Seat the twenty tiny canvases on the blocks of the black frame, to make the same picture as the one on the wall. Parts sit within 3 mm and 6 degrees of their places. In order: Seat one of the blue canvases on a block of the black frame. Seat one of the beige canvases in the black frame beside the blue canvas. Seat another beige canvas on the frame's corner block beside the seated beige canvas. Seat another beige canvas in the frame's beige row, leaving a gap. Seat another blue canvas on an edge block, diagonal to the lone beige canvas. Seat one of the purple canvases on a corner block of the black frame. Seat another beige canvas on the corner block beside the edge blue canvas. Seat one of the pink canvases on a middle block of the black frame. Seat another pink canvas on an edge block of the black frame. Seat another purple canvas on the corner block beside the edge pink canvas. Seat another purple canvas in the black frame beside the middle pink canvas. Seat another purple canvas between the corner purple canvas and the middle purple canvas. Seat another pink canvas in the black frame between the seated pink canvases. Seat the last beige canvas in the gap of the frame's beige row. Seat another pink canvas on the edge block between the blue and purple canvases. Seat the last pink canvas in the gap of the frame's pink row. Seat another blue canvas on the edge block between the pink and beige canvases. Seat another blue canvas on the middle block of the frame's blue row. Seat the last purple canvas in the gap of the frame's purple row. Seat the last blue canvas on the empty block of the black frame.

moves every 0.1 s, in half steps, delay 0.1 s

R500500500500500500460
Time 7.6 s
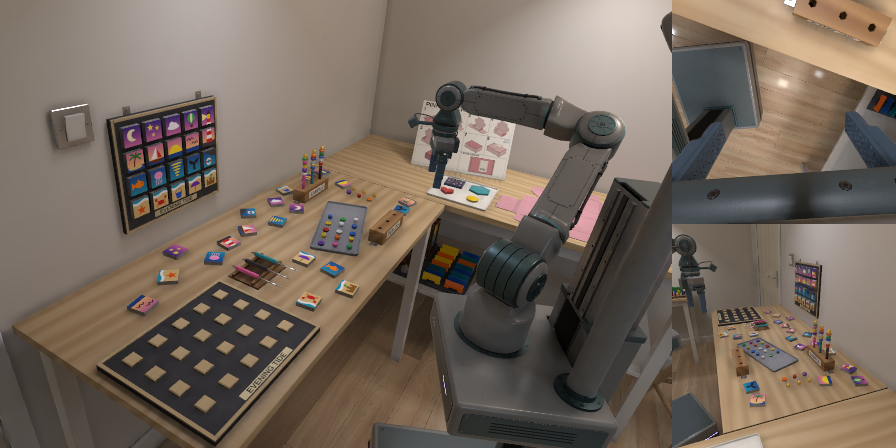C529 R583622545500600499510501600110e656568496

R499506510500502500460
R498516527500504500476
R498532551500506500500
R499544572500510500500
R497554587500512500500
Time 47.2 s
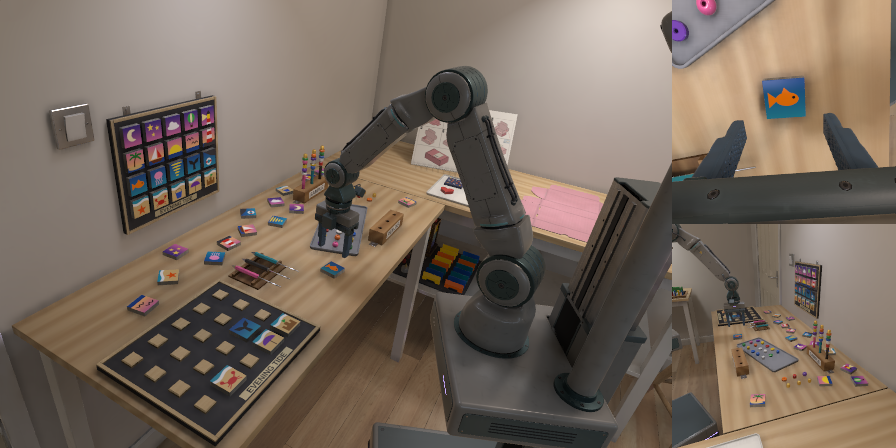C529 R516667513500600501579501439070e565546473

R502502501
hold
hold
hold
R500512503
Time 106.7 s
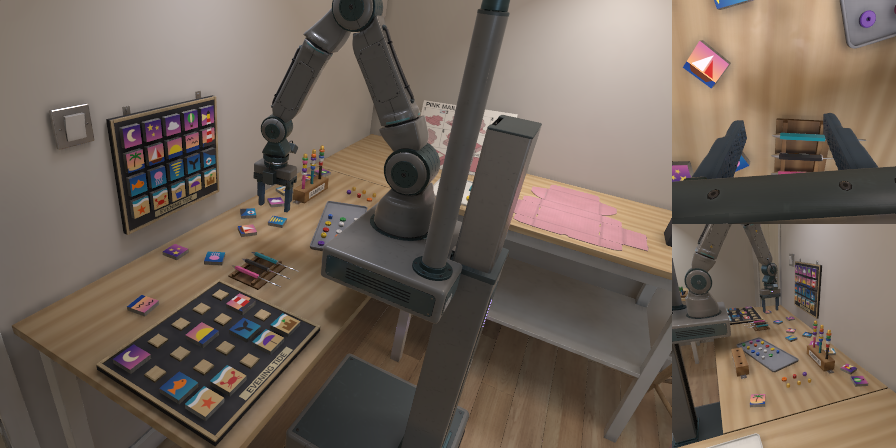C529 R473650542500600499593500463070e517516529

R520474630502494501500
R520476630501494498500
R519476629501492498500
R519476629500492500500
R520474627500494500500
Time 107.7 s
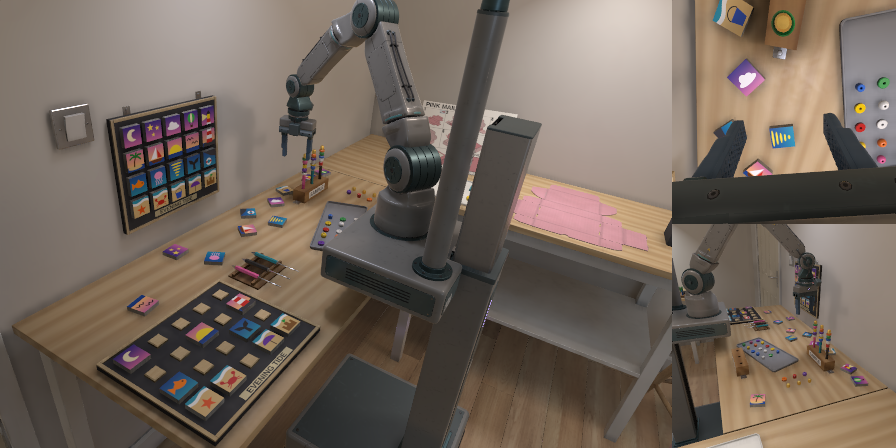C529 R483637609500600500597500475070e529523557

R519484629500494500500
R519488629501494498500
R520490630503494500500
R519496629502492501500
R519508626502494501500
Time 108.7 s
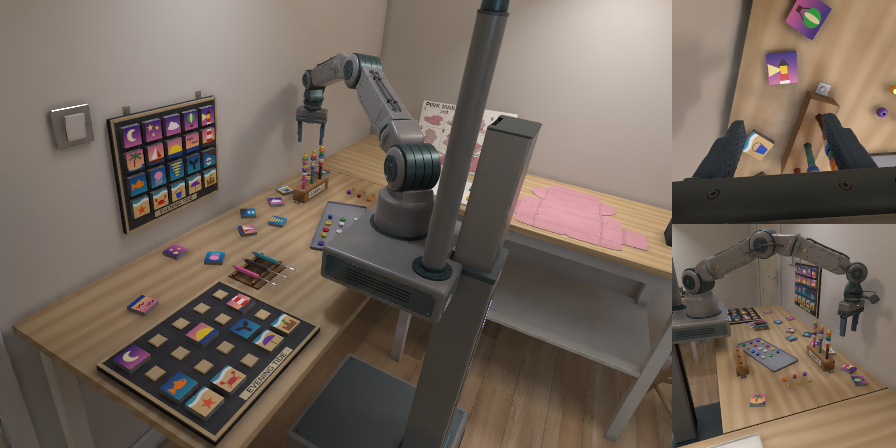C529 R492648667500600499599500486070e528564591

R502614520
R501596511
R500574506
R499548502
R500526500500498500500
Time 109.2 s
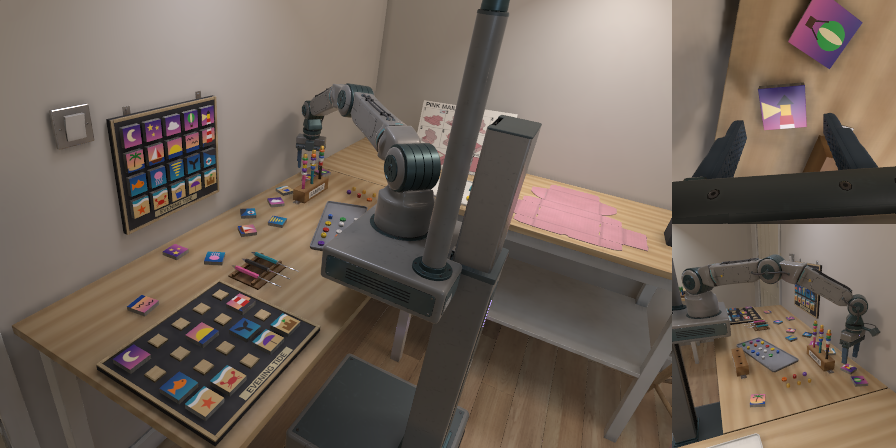C529 R493675672500600500599500486070e526585596

R500510500
R500502500500500500500
hold
hold
R500518503
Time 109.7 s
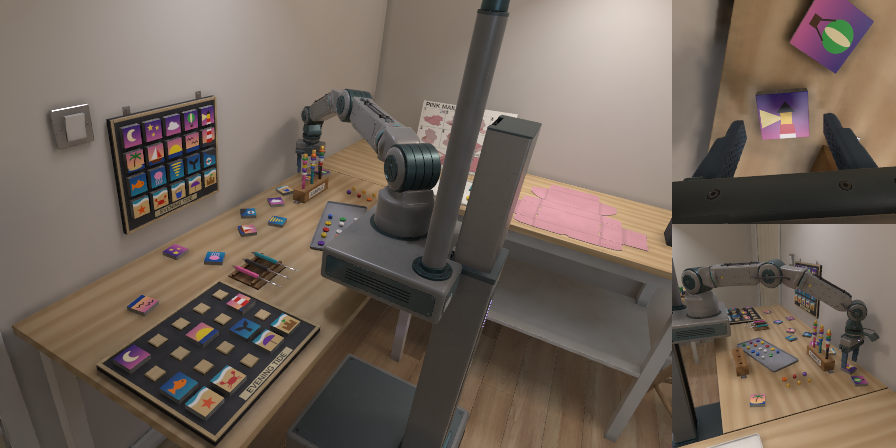C529 R493678672500600500599500486070e526588596

R502536504
R502538504
R500522503
hold
R500502500
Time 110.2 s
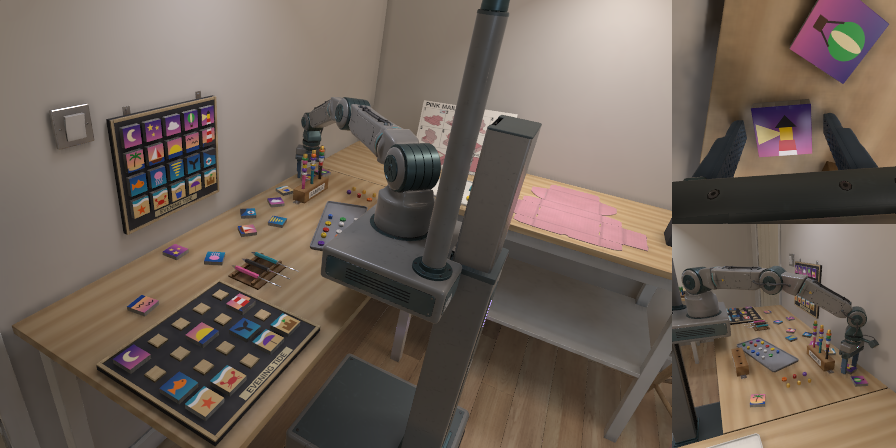C529 R493685673500600500599500486070e525595597

hold
hold
R500500500500500500473
hold
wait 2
R500490500
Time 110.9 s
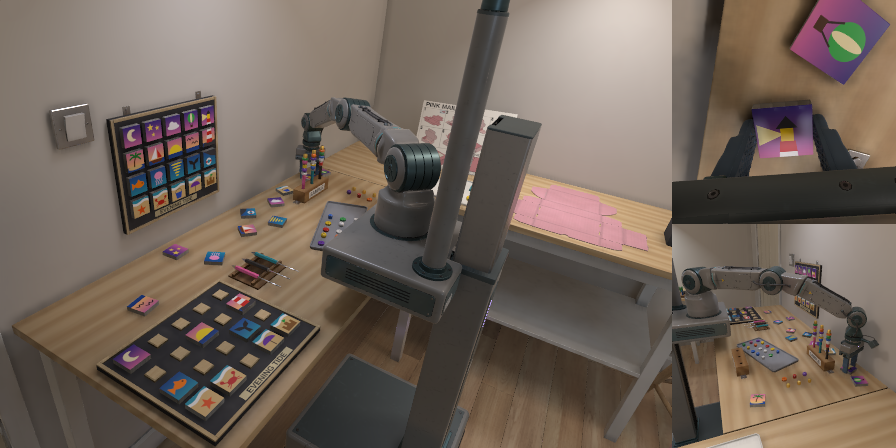C529 R493685673500600500599500486049e525595597

R500474500
R500448500
R500426497e514442499
R498408496e512432495
R499394492
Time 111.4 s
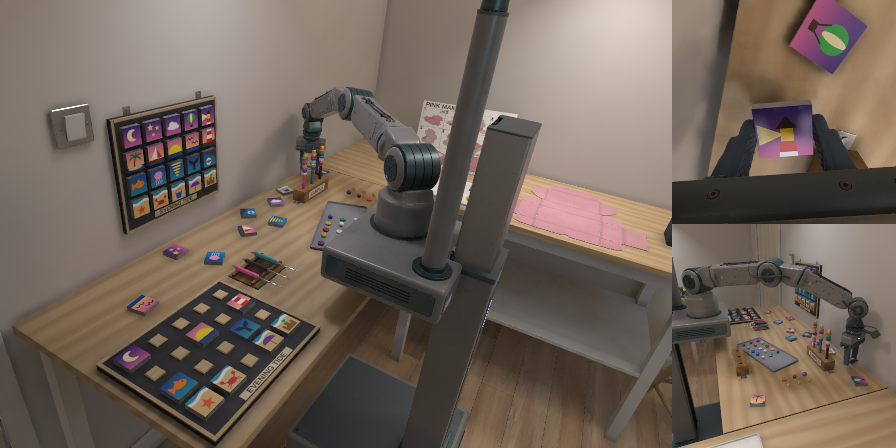C529 R493673672500600500599500486049e526587597

R496384486500498500500
R496376480500496500500
R493374471500494500500
R491376461498492499500
R485400437498490499500
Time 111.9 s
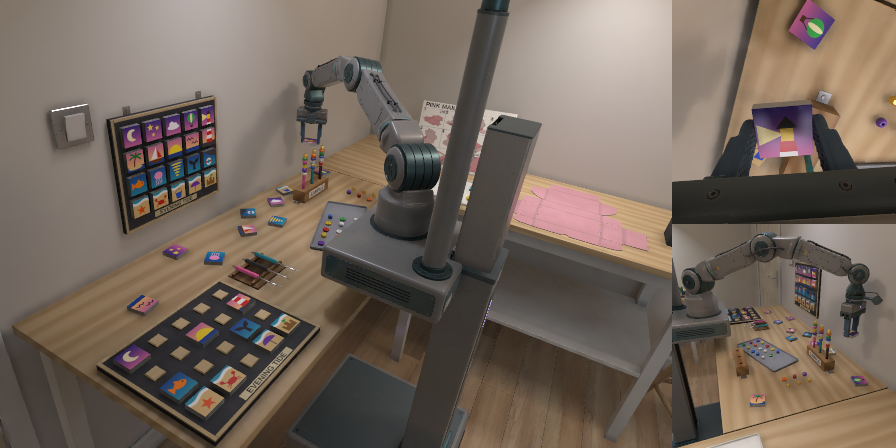C529 R492642667500600501599500489049e529564591

R478436408497484500500
R474472383499480502500
R471494373500478500500
R468508371500478500500e506428437
R468512371498478499500
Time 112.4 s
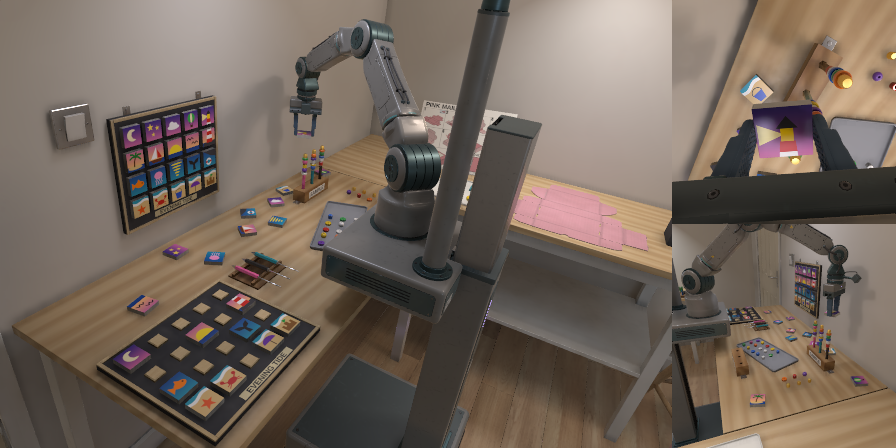C529 R486631641500600501600500505049e530538575

R471512370498478499500
R471514370498478499500
R471518370497478500500
R471522373499478502500
R471524373500478500500
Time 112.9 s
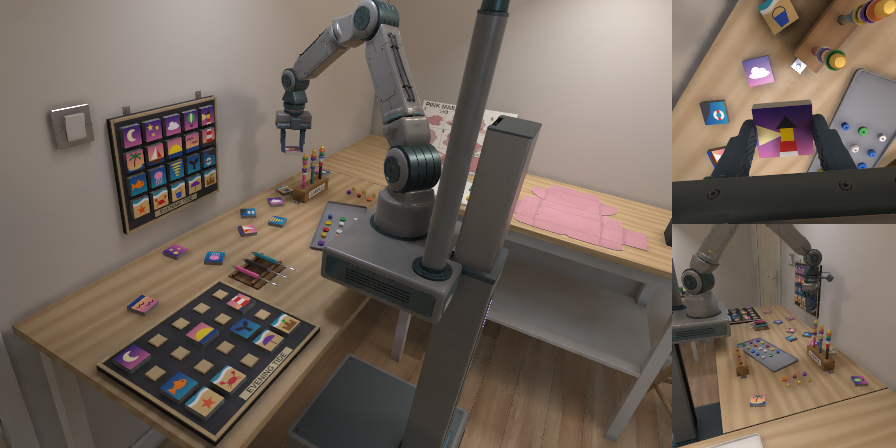C529 R478635607500600500597500525049e530525560

R470526372500478500500
R469528373498478499500e483486464
R470530375497478500500
R472528376499478502500
R471528373500480500500
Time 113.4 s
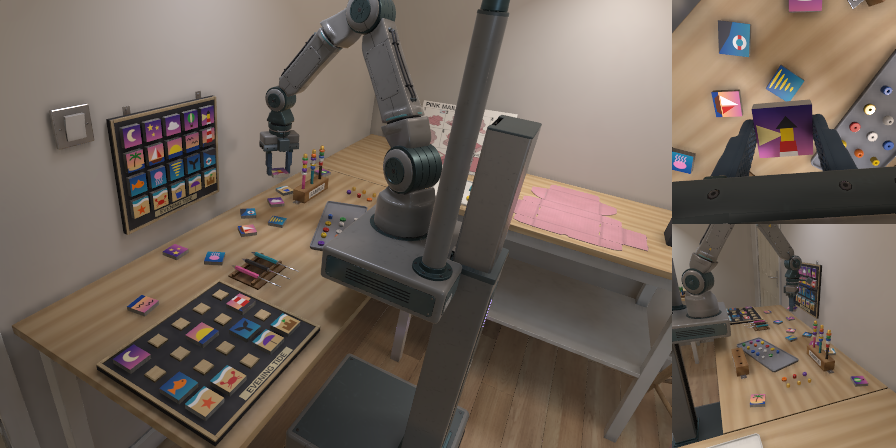C529 R470642575500600500590500544049e525520549

R470528372500480500500
R470530372500478500500
R471528373500478500500
R471528373498478499500
R471528373497478500500
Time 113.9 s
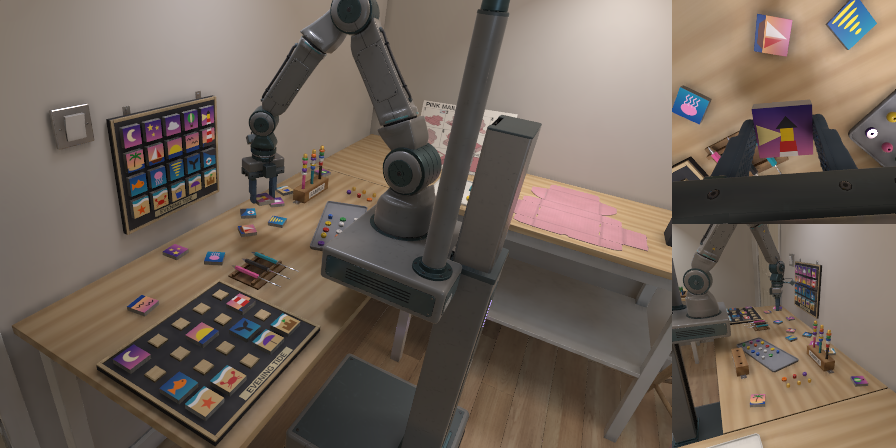C529 R463649541500600501580500560049e515519537

R471530373499478502500e451516459
R471528373499478502500
R471528373500478500500
R470528375500480500500
R471530373500480500500
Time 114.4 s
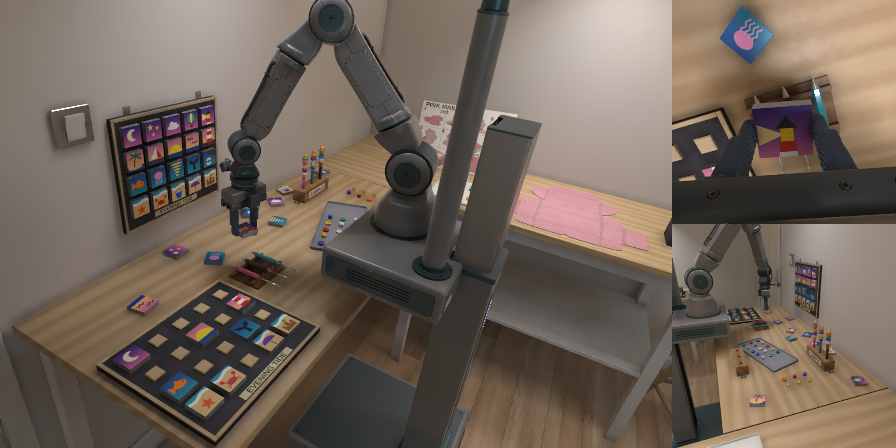C529 R455657509500600500566500575049e502524525

R473530377499480502500
R475528384499480502500
R478528402499482502500
R483528425500486500500
R487524450500492500500
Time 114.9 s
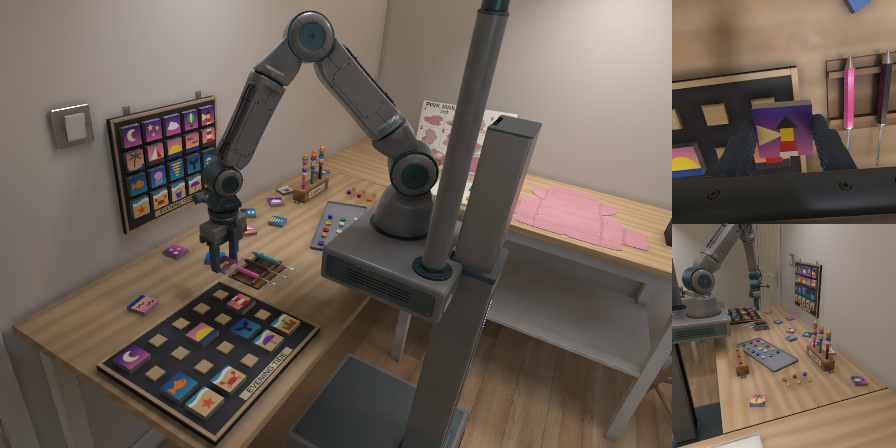C529 R449665479500600500553500585049e490532507

R493516471500496500500
R498508487
R498502496
R498500499
hold
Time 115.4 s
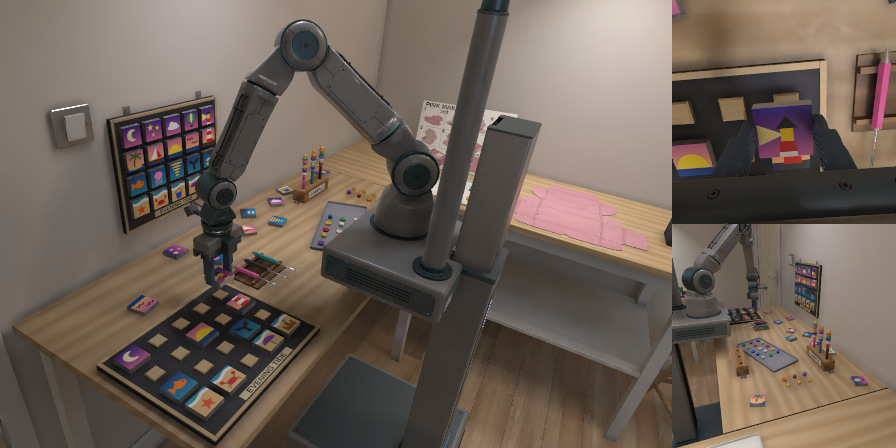C529 R447668474500600500550500586049e487536502

hold
hold
R502520504
R501542508
R500552506e473534498
R499544504e477530499
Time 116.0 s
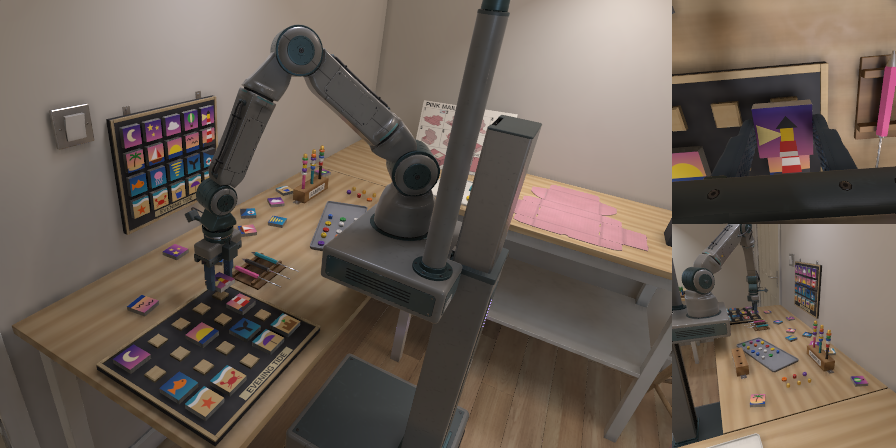C529 R447674475500600500550500586049e484539501

R502532501e483522496
R500524500e488516492
R500518500499498502500e492512494
R500516500e494510495
Re495506496
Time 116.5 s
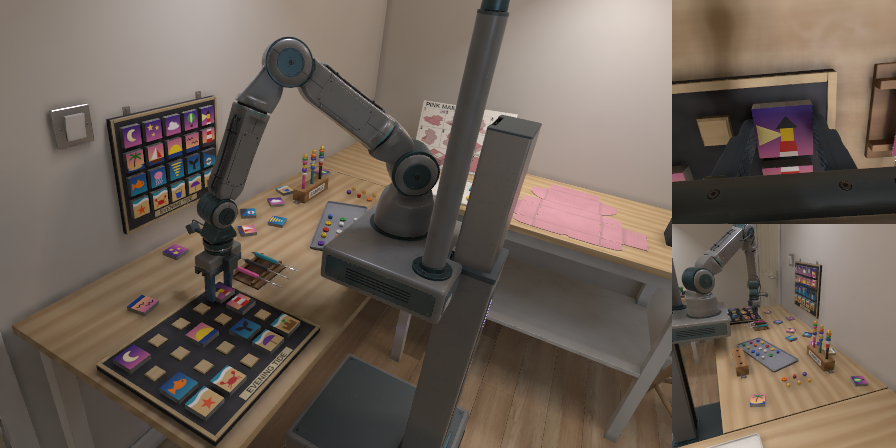C529 R447681475500600500550500587049e480544500

hold
hold
hold
R500500500500500500510
R500500500500500500506
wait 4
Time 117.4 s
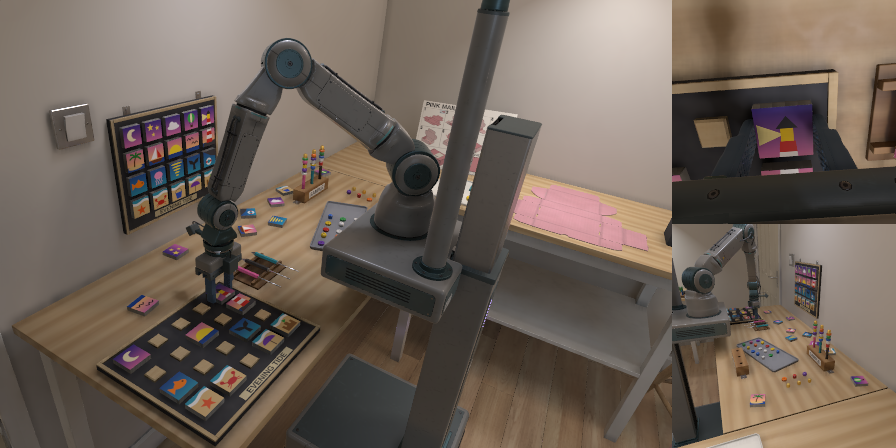C529 R447682475500600500550500587051e480545500

hold
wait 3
R502478501
R502454504
R503428518500504500500
R505420541500506500515
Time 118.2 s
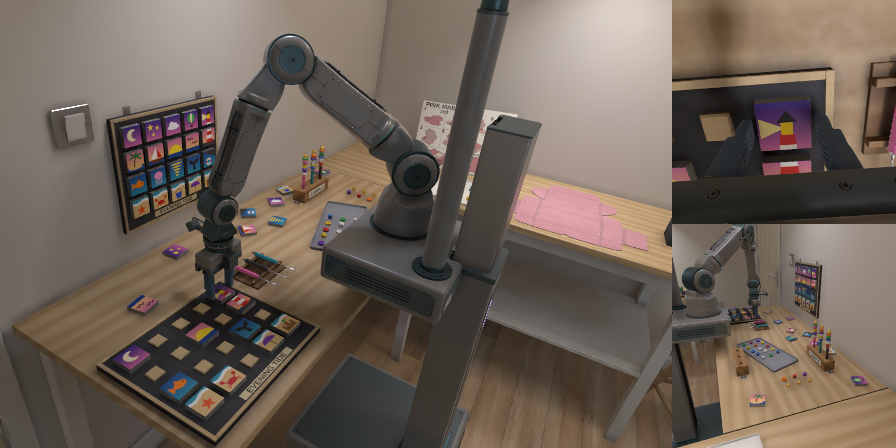C529 R447677475500600500550500587055e482542501

R511440580500510500500
R516472611498516499500
R517492628500518497500
R518498631501518498500
R518500631500518500500
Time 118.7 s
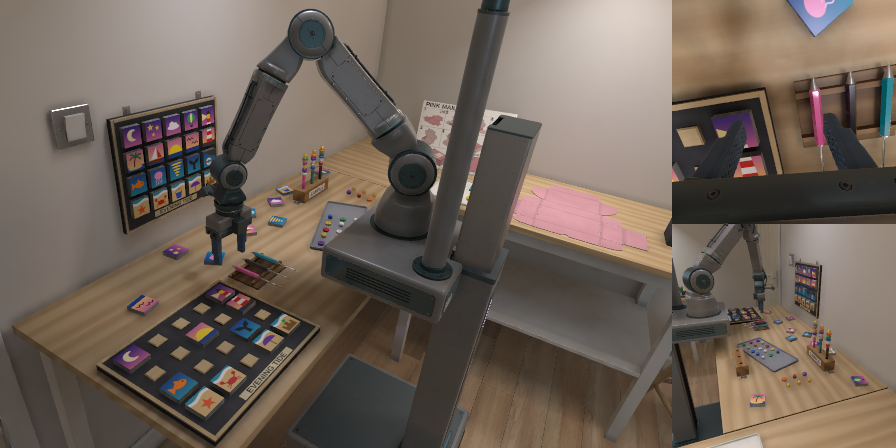C529 R450665497500600499559500581070e491531516

R519500629500518500500
R518500631500518500500e527500576
R516500629500518500500e530502576
R516500629500518500500e530506576
R519500629501518498500e531508571
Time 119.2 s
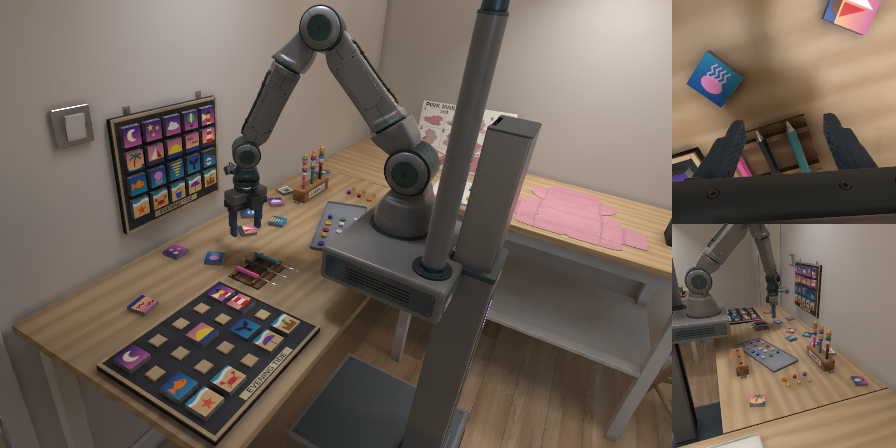C529 R455665530500600499571501570070e499530536

R519500629501518498500e531510568
R517500628502518501500e532512567
R517500628502518501500
R519500629500518500500
R519500629500518500500
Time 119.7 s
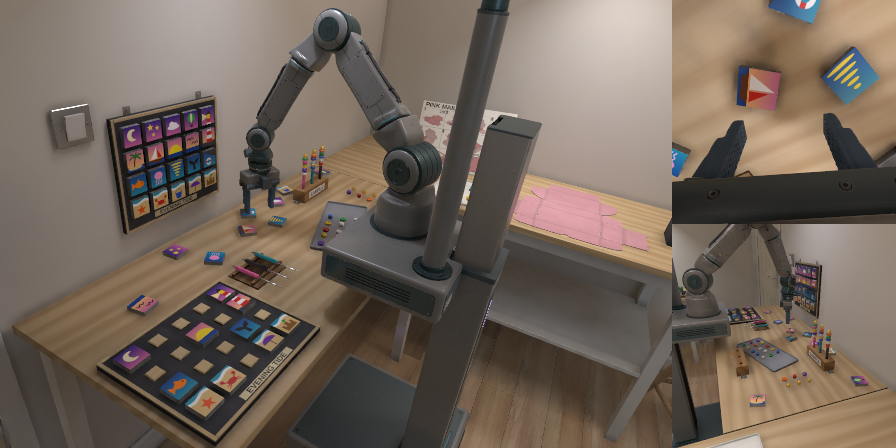C529 R460665563500600500581500558070e507533554

R519500629501518498500
R519500629501518498500
R516502626502518501500
R516518616502516501500
R515536600500514500500e510556553
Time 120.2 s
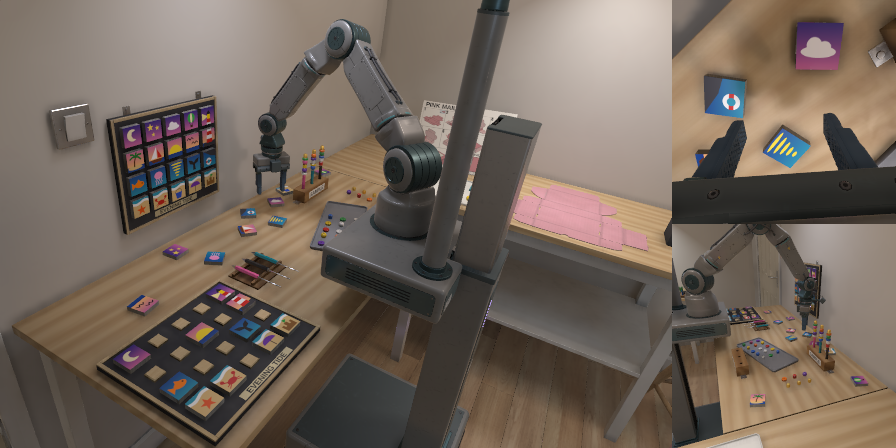C529 R464665597500600500590500544070e515540569

R508552565500510500500e501556543
R502556531e491548529
R501544508
R500526500
R501512498
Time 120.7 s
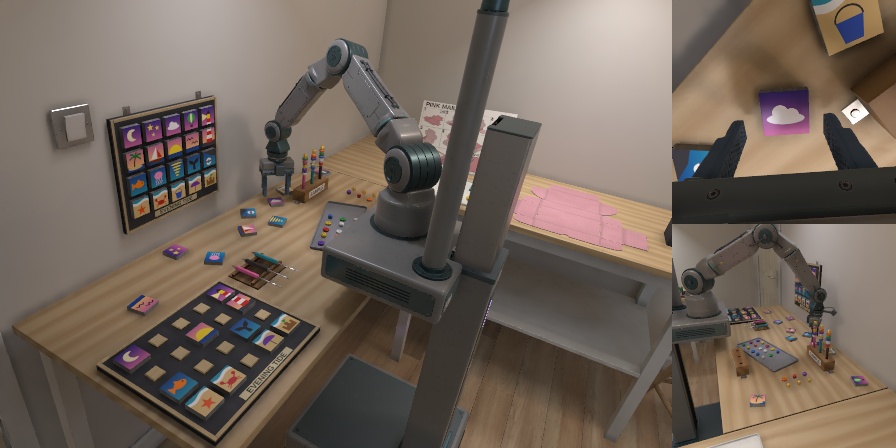C529 R466677612500600499593500537070e515553579

hold
hold
hold
R500516503
R500534506
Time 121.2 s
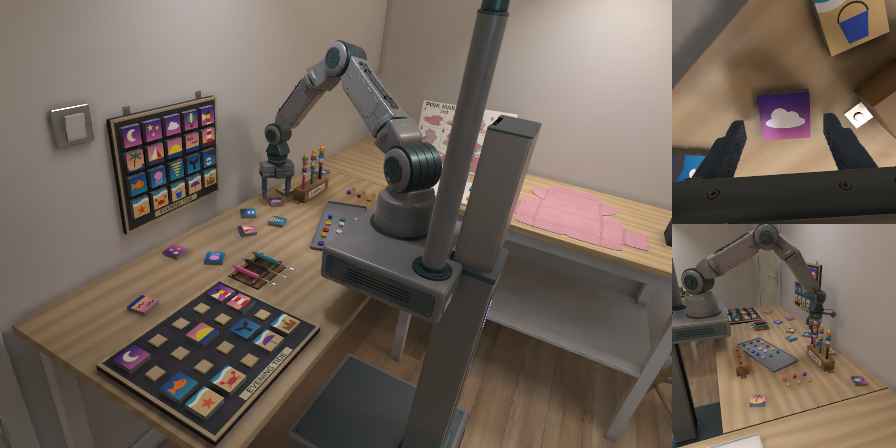C529 R467678612500600500593500537070e514553579

R499536504
R500522503500502500500
R500508500
hold
hold
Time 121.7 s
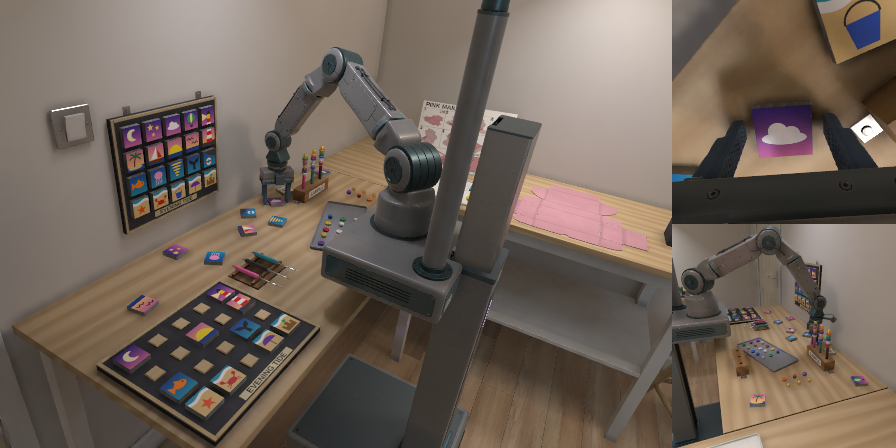C529 R467685613500600500593500537070e513558580

hold
R501500498500500500473
hold
R500500500
hold
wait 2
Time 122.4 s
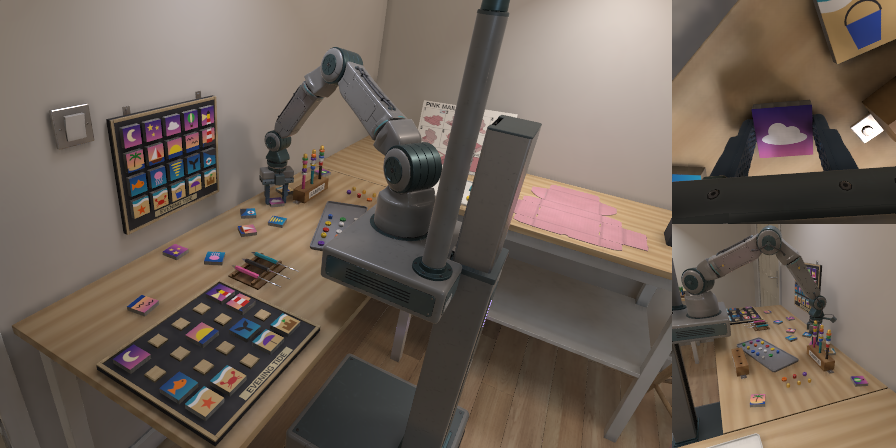C529 R467685613500600500593500536049e512558580

R500496500
R500478500
R500454497
R499426489500498500500
R495412472500496500500
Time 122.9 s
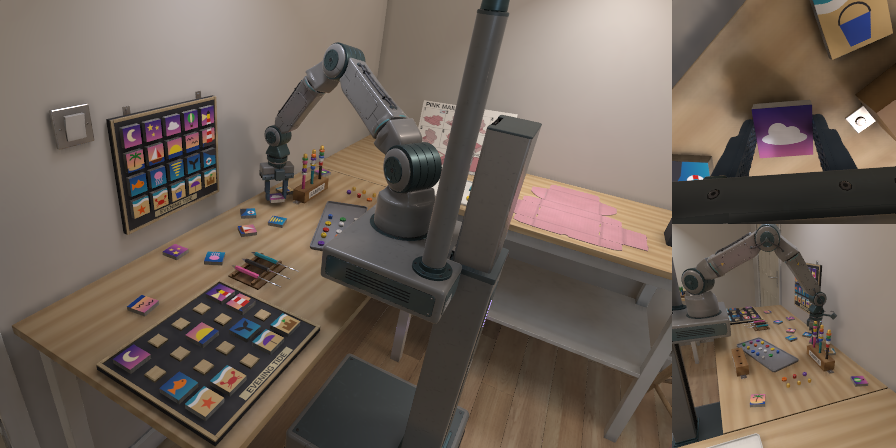C529 R466678612500600500593500537049e514555579

R486426436500492500500
R478456400500488500500
R473482377500486500500e479458445
R473494374498486499500e473468448
R474498373498486499500e469474447
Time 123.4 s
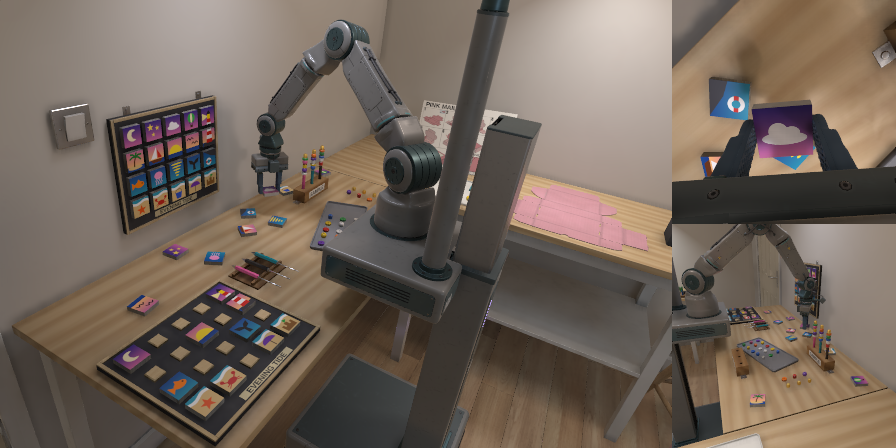C529 R462665590499600500589500545049e513540567

R473500372500486500500e466476442
R473502372500484500500
R471500373500484500500
R474500373500486500500
R474498373500486500500
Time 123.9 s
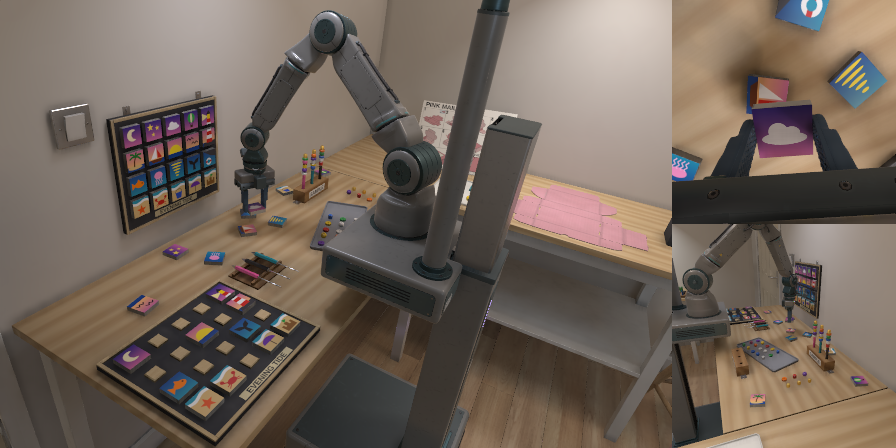C529 R455665557500600500582500557049e504534551

R474500373500486500500
R474500373497486500500
R473500372497486500500e472502440
R474500373500484500500e472504437
R474500373500484500500
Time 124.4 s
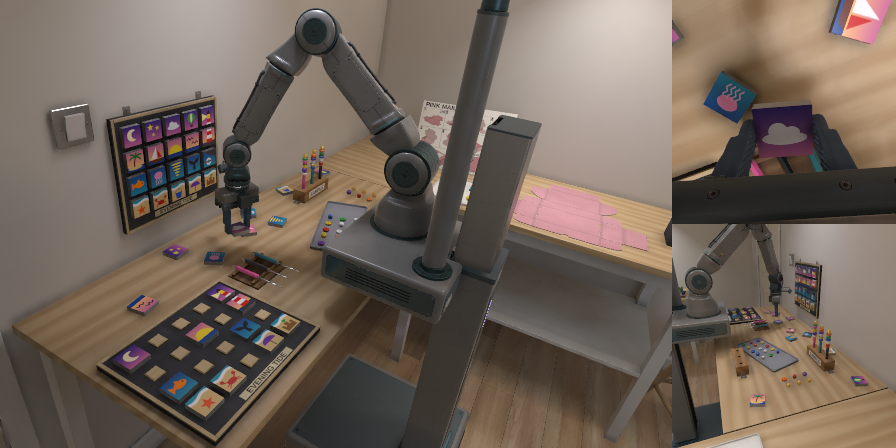C529 R448665524500600500575500567049e495532534

R473498372500486500500
R474500373499486502500
R474500373499486502500
R473500374500484500500
R473500374500484500500
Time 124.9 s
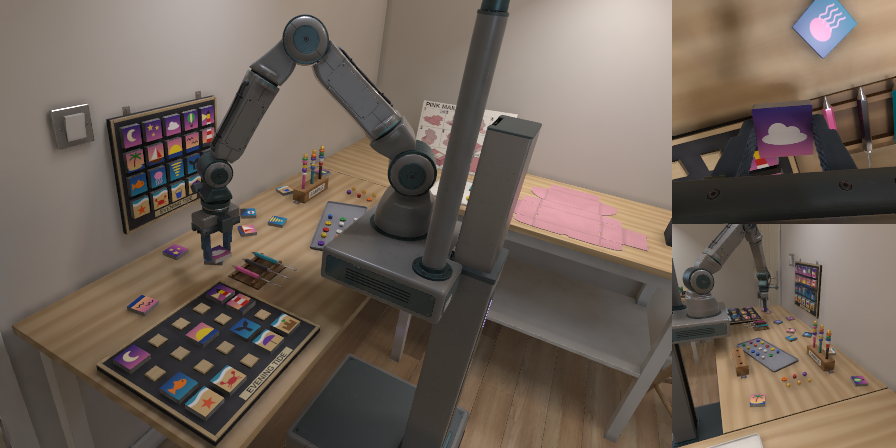C529 R441665491500600500565500576049e488535515

R474500373500486500500e477528438
R476498374499486502500
R475500381499486502500
R477504391500488500500
R481510411500490500500
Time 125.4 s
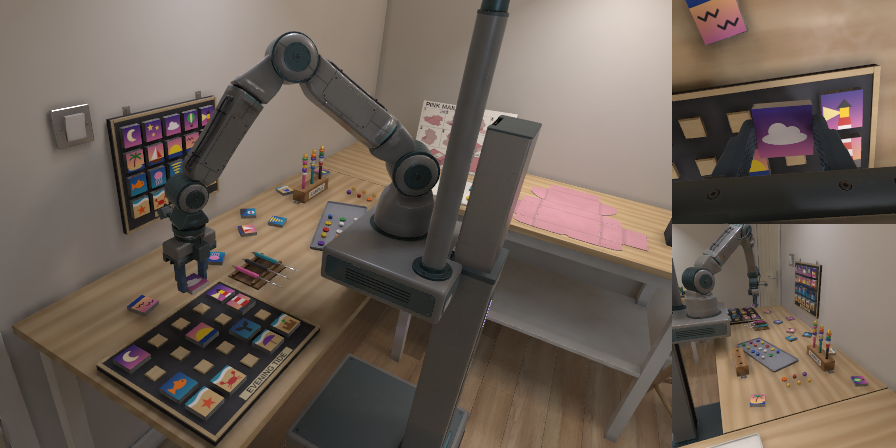C529 R434665459500600500554500584049e482542498

R486514433499492502500
R492510459
R495506478498498499500
R498502490
hold
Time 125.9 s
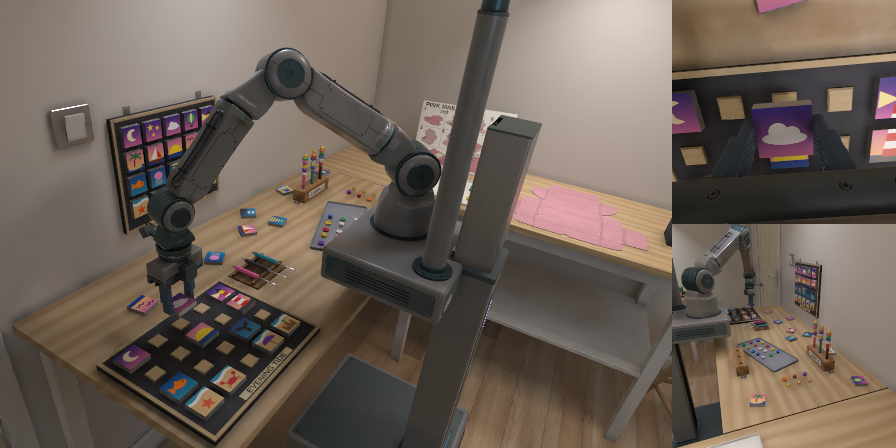C529 R431668446500600500550500587049e479549489

hold
hold
hold
R499522504
R496542507
R498552506
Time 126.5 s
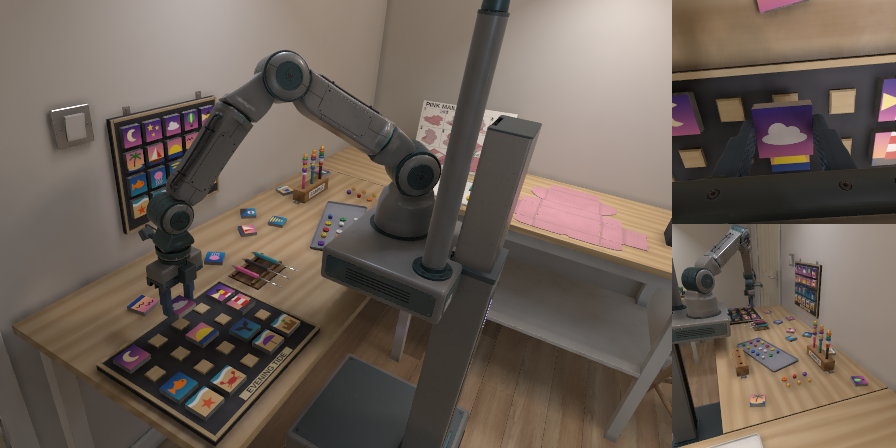C529 R431671446501600500550500587049e479550489

R497544503
R502534501
R500524500
R500518500
R500514500
